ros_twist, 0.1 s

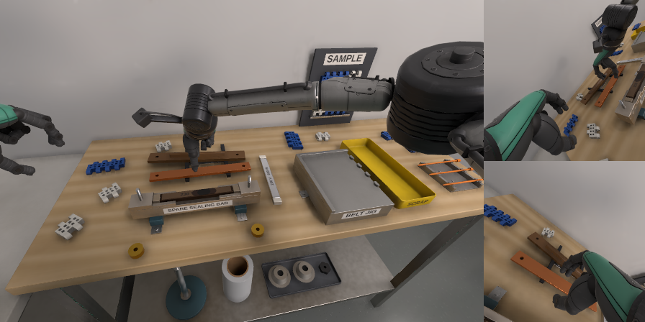R 616 5 934, 0 5 -100, 100 0 0, 43, tips 15 18 124, 23 75 125, 7 76 125, -10 40 63, -21 40 58. L 533 271 1048, 30 -18 -94, -81 47 -35, 50, tips 15 -14 124, 24 -79 125, 6 -80 126, -10 -40 66, -21 -39 59. Base. Head -12 31. Camera 147 -18 1300, 76 -17 -63, -20 -98 3

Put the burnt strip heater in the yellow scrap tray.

right_twist: {linear: {x: -0.185, y: 0.002, z: 0.052}, angular: {x: -0.12, y: 0.00, z: -0.04}}
right_gripper: {position: 0.042}
right_thumb: {thumb_x: 0.000, thumb_y: 0.000, thumb_z: 0.000}
right_index: {index_x: 0.000, index_y: 0.000, index_z: 0.000}
right_middle: {middle_x: 0.000, middle_y: 0.000, middle_z: 0.000}
right_ring: {ring_x: 0.000, ring_y: 0.000, ring_z: 0.000}
right_little: {little_x: 0.000, little_y: 0.000, little_z: 0.000}
left_twist: {linear: {x: 0.000, y: 0.000, z: 0.000}, angular: {x: 0.00, y: 0.00, z: 0.00}}
left_gripper: {position: 0.050}
left_thumb: {thumb_x: 0.000, thumb_y: 0.000, thumb_z: 0.000}
left_index: {index_x: 0.000, index_y: 0.000, index_z: 0.000}
left_middle: {middle_x: 0.000, middle_y: 0.000, middle_z: 0.000}
left_ring: {ring_x: 0.000, ring_y: 0.000, ring_z: 0.000}
left_little: {little_x: 0.000, little_y: 0.000, little_z: 0.000}
cmd_vel: {linear: {x: 0.000, y: 0.000}, angular: {z: 0.00}}
head: {pan: 0.00, tilt: 0.00}
